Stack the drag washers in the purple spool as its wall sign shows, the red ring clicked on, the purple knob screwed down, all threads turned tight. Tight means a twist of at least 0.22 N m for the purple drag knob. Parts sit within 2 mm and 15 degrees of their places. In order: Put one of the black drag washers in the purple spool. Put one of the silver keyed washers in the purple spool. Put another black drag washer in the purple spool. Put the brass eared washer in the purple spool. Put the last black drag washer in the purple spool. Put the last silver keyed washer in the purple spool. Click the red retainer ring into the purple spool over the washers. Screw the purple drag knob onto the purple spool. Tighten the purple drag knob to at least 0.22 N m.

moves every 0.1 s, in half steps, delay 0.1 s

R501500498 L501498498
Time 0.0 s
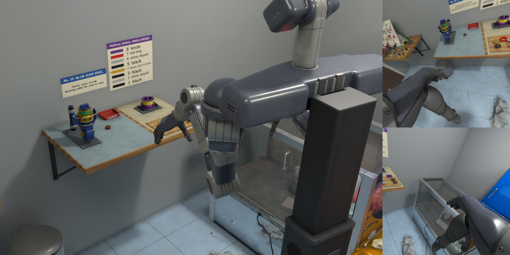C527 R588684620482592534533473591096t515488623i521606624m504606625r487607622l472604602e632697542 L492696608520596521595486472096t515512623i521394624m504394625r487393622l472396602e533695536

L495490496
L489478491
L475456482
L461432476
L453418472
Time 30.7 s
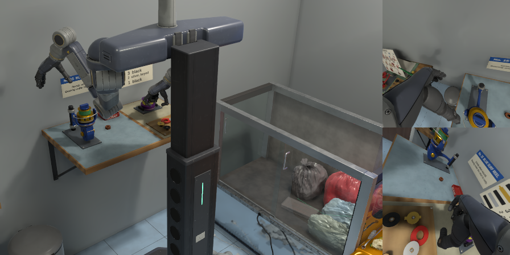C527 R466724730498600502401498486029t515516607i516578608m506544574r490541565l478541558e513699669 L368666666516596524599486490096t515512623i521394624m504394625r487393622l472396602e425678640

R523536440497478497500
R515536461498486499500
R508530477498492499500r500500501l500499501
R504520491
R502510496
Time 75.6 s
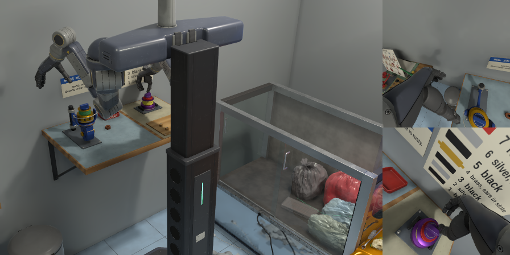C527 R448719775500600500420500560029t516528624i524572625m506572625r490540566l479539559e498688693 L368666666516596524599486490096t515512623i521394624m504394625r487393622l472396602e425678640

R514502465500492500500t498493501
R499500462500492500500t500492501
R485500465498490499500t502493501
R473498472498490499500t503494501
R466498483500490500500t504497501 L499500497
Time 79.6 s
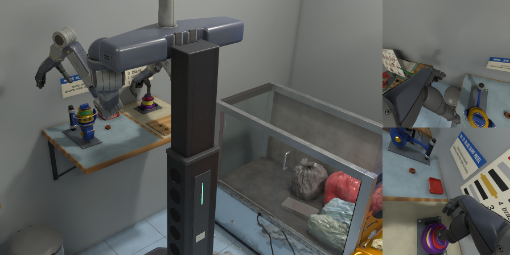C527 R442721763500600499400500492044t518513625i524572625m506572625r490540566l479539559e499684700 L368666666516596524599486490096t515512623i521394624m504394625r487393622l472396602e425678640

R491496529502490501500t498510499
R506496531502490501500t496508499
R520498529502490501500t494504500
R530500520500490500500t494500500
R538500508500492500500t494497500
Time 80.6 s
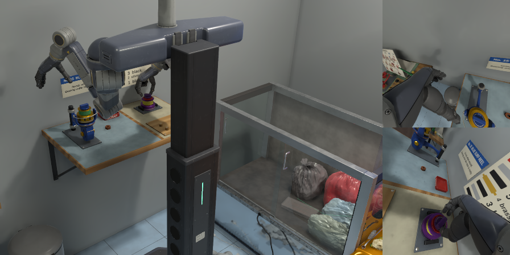C527 R450721766500600500404500473036t510521624i524572625m506572625r490540566l479539559e500679706 L368666666516596524599486490096t515512623i521394624m504394625r487393622l472396602e425678640

R484500473500492500500t505498501
R492500494t506501501
R506498516500498500500t506504500
R516498527t504505500
R516498527t500504499
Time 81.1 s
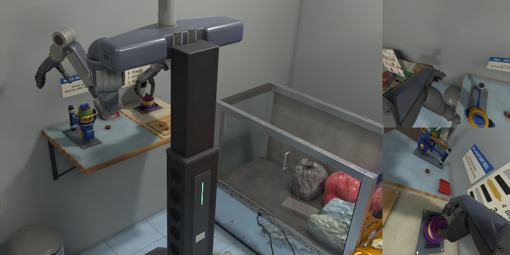C527 R449721765500600500405500468039t517518625i524572625m506572625r490540566l479539559e500679706 L368666666516596524599486490096t515512623i521394624m504394625r487393622l472396602e425678640

R510498516
Rt498501500
hold
Rt499500500
hold
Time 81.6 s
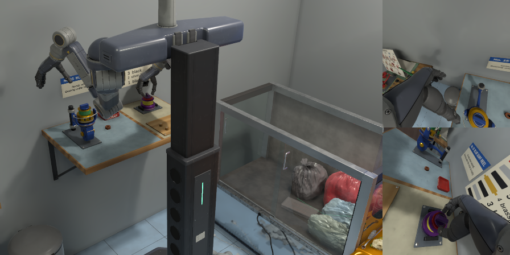C527 R451721768500600500405500468036t515521625i524572625m506572625r490540566l479539559e500676709 L368666666516596524599486490096t515512623i521394624m504394625r487393622l472396602e425678640

hold
R501498498500492500500t500505500i500496500m500495500
R501496498500484500500
R501496498500488500500t500505500i500496500m500495500
R499498497t500504500i500496500m500495500
Rt500504500i500496500m500495500
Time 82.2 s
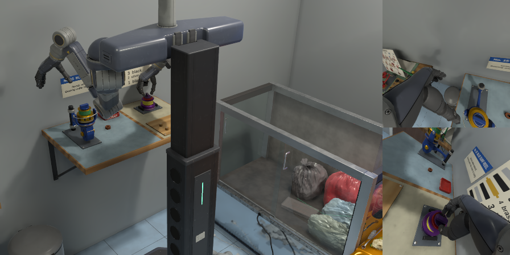C527 R451721768500600500408500461026t515526624i524568625m506567625r490540566l479539559e500674711 L368666666516596524599486490096t515512623i521394624m504394625r487393622l472396602e425678640

Rt500504500i500496500m500495500
Rt500504500i500495500m500495500
Rt500504500i500495500m500495500
Rt500504500i500495500m500495500
Rt500505500i500495500m500499500
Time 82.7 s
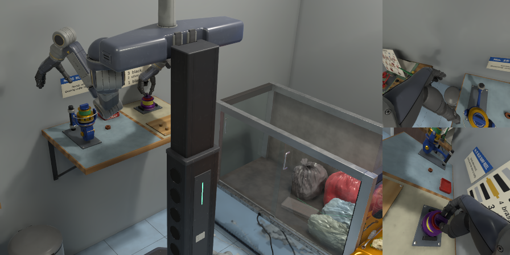C527 R451721768500600500408500461013t515532624i524561625m506560626r490540566l479539559e500674711 L368666666516596524599486490096t515512623i521394624m504394625r487393622l472396602e425678640

Rt500505500i500495500m500500499
Rt500501500i500499500m500498499
Rt502522491i498490495m499487494r500501499l500500499
Rt506541477i495479490m499478488r500500497l500500497
Rt509551462i494472484m498472482
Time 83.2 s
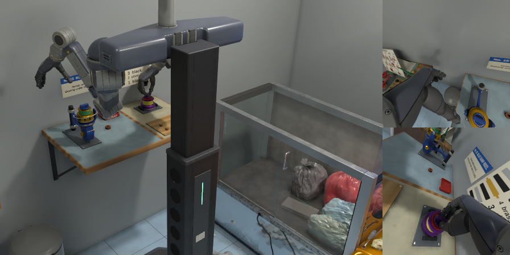C527 R451721768500600500408500461007t515535625i524558625m506558625r490540566l479539559e499674711 L368666666516596524599486490096t515512623i521394624m504394625r487393622l472396602e425678640

R502496496500504500500i492473485r500500497l501500497
R503496497501526498500t509550463r500500497
R501496498503550499500t509549464r500500497l501501498
R502496496502560501500i494472484r500500497l500500498
R503498497500562500500
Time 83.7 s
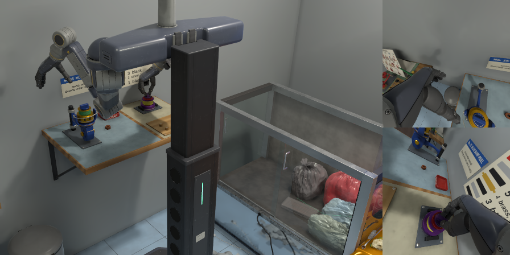C527 R451721768500600500402500480005t515537624i523557625m506558625r490540561l479540555e501679706 L368666666516596524599486490096t515512623i521394624m504394625r487393622l472396602e425678640

R503498499500560500500r500501497l500500498
R502496496500560500500
R502496496500562500500
R502498496500562500500r499501499l500501499
R502496496500560500500
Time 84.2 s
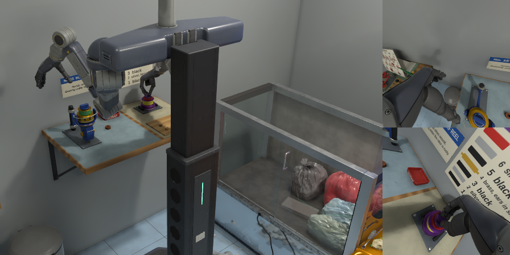C527 R452721768500600500408500538005t515537624i524557625m507558625r491541557l479540552e502690692 L368666666516596524599486490096t515512623i521394624m504394625r487393622l472396602e425678640

R502496496501560498500
R501498498501562498500t510549464r500501499l500501499
R502496496500562500500
R502496496500562500500
R499498497500560500500
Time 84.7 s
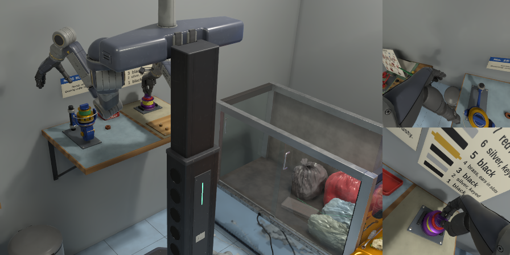C527 R452721768500600500444500583005t515537624i524557625m507558625r490542556l478542551e502694682 L368666666516596524599486490096t515512623i521394624m504394625r487393622l472396602e425678640

R502498496500552500500t512549463i494475486m497471481r500501500
R503496497500546500500
R503496497500542500500i495477487m497468480
R506496496498542499500
R507496494498542499500t519548464i496479488m496467478
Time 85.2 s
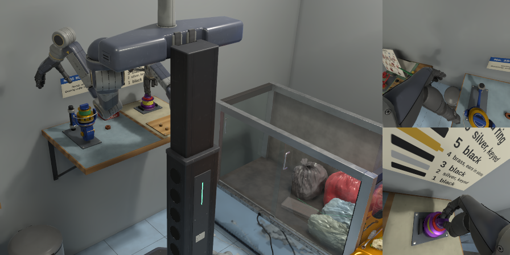C527 R451721768500600501488499599003t507538622i523552623m508561626r490543556l478542551e498694679 L368666666516596524599486490096t515512623i521394624m504394625r487393622l472396602e425678640

R507496494498542499500
R507496494498542499500t521548464m496466477
R507496494497542501500
R505498494497542501500
R506498492496538498500t522548463m496465476
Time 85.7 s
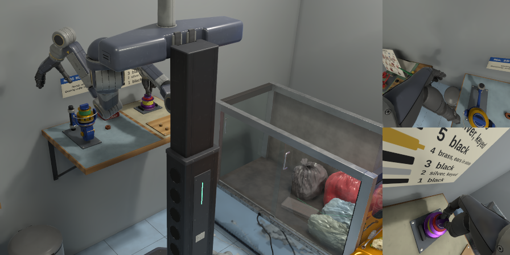C527 R452721768500600502526499596003t506538622i522552623m508562626r490543556l478542551e492692681 L368666666516596524599486490096t515512623i521394624m504394625r487393622l472396602e425678640

R506496492496524498500
Rt524548463i497480489m496464475
hold
hold
Rt514529487i498489495m497479490
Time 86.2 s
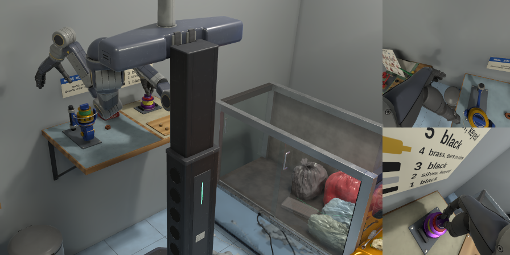C527 R452721768500600502542498591003t507538622i522552623m508562626r490543556l478542551e489690682 L368666666516596524599486490096t515512623i521394624m504394625r487393622l472396602e425678640

Rt499500500i500499500m500499500
Rt500499500i500501500m501501500
R508496493t500499499i500502499m503502499
Rt500497499i500502499m501503499
Rt502491500i500507500m500505499r500499502l500499501
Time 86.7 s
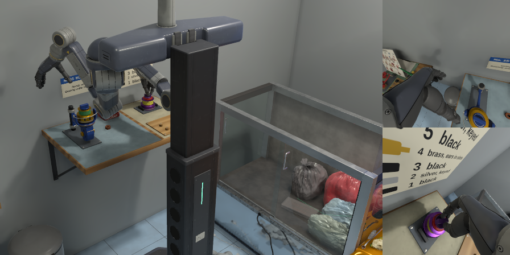C527 R452720767500600501543499590009t506536623i522556624m507565627r490543556l478542551e489690683 L368666666516596524599486490096t515512623i521394624m504394625r487393622l472396602e425678640

Rt505484502i501519501m500513499r500498504l501497503
R501500498t507478502i501531500m499519499r500499503l501498505
R501486498t506477501i501527500m499520499r500499506
R502470495i501514500m499511499l500500502
R508452488502496501500r500499505l500500502
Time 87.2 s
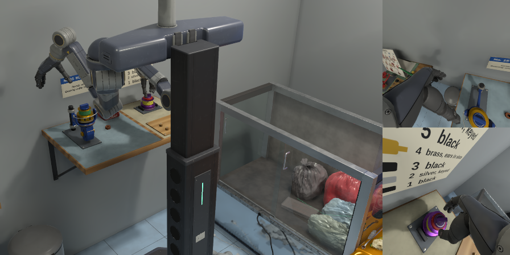C527 R452719767500600500543500590058t513513624i523586625m507585625r490541561l479539555e489690683 L368666666516596524599486490096t515512623i521394624m504394625r487393622l472396602e425678640

R514440482504490502500t501497500r500500502
R520444476508480501500r500500502l500500502
R523452473510474502500
R524460471510470502500l500500502
R527466470512470503500
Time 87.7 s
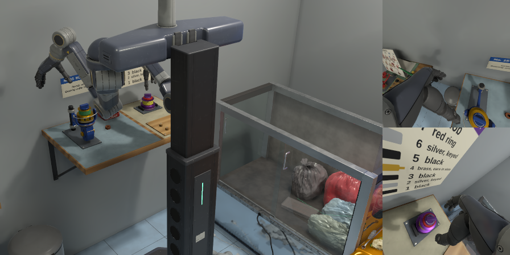C527 R456705762498600506531495595070t515504624i524590625m506590625r490540566l478539558e493693680 L368666666516596524599486490096t515512623i521394624m504394625r487393622l472396602e425678640

R528470467511472505500
R529472465511472505500
R531476466509470504500
R532478464508470506500
R532480464510474507500
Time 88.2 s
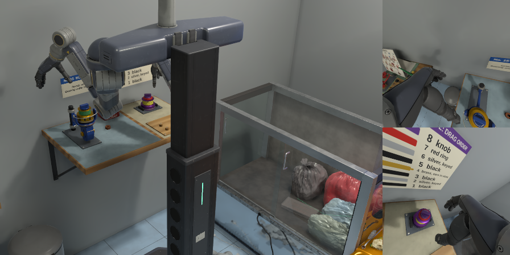C527 R463697754491599515503486599070t515504624i524590625m506590625r490540566l478539559e504698670 L368666666516596524599486490096t515512623i521394624m504394625r487393622l472396602e425678640

R530482463508476506500
R524486471505482504500
R514490482504490502500
hold
hold
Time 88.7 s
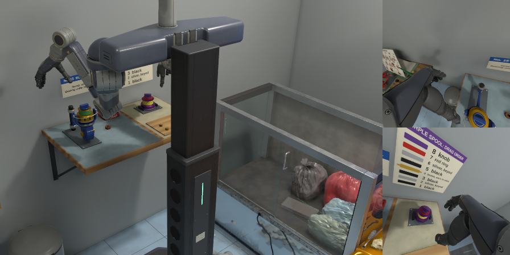C527 R470693746484597519484479596070t515504624i524590625m506590625r490540566l478539559e512700661 L368666666516596524599486490096t515512623i521394624m504394625r487393622l472396602e425678640

R501500498
hold
hold
hold
R501498498
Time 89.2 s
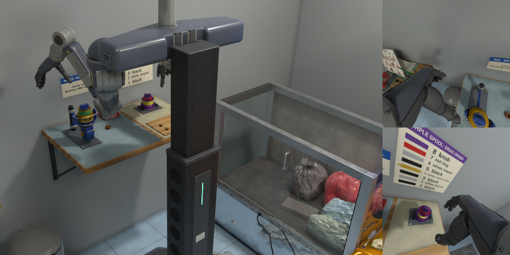C527 R470693746484597519484479596070t515504624i524590625m506590625r490540566l478539559e513700660 L368666666516596524599486490096t515512623i521394624m504394625r487393622l472396602e425678640

hold
hold
hold
hold
hold
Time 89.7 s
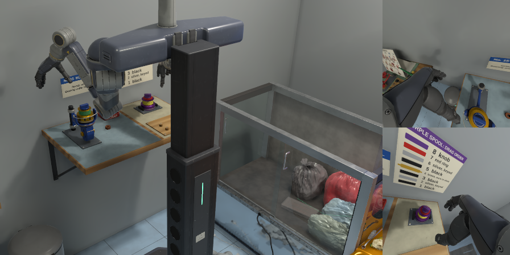C527 R470693746484597519484479596070t515504624i524590625m506590625r490540566l478539559e512700661 L368666666516596524599486490096t515512623i521394624m504394625r487393622l472396602e425678640

done
